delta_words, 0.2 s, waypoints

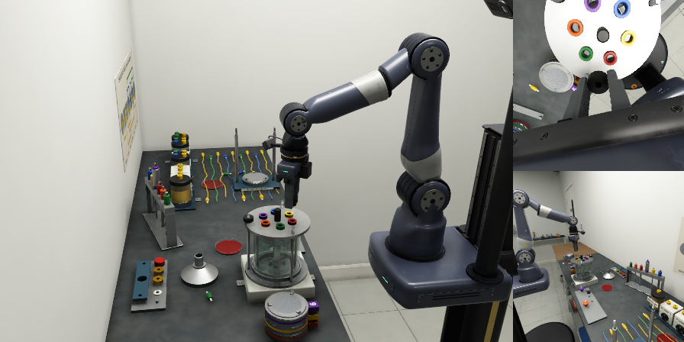R 94 585 1166, -1 100 1, 42 0 91, 26. Base. Camera 1713, 0 39 92, 100 0 0

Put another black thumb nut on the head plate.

R right 3 down 16 near 30 tipnear 1 ccw 19 close 6 B500500500
